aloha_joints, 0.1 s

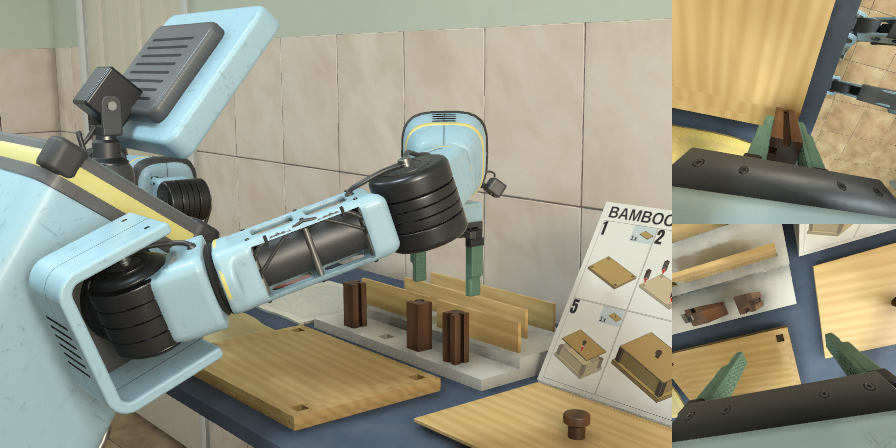R joints 145 31 -97 79 -73 97 -131, 588 -186 169, 0 0 -100, 0 -100 0, 110. L joints 140 46 -95 141 102 -85 4, 336 161 67, 0 0 -100, -100 -1 0, 30. Torso joints 293. Base. Camera -349 -1274 503, 56 81 -17, 82 -57 -2
[2.443, 0.799, -1.661, 2.454, 1.776, -1.487, 0.075, 0.27, 2.529, 0.535, -1.685, 1.387, -1.280, 1.696, -2.288, 1.00, 0.293, 0.000, 0.000, 0.000]

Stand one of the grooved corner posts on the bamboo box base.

[2.455, 0.799, -1.650, 2.451, 1.797, -1.496, 0.073, 0.00, 2.529, 0.535, -1.685, 1.389, -1.280, 1.696, -2.287, 1.00, 0.293, 0.000, 0.000, 0.000]
